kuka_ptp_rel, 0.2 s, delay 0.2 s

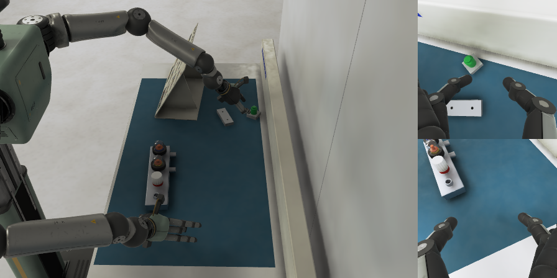R joints 73 71 -98 104 -31 18 143, 525 -239 1042, 25 67 -70, 94 -34 1, 96, tips 0 -58 145, 23 102 129, 0 56 146, -23 100 132. L joints 88 30 -122 59 -42 -22 -137, 792 389 1025, 57 33 -75, 26 -94 -21, 48, tips 0 34 145, 23 -102 129, 0 -32 146, -23 -99 132. Torso joints 911. Base. Camera 687 -1052 2095, -3 75 -66, 100 2 -1

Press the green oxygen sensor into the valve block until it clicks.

R: GRIP(95.5)
L: PTP_REL {A1 -3.83, A2 -0.69, A3 0.93, A4 -6.80, A5 5.29, A6 1.32, A7 1.56}
L: SET_ring({ring_x 0.0, ring_y -0.8, ring_z -1.1})
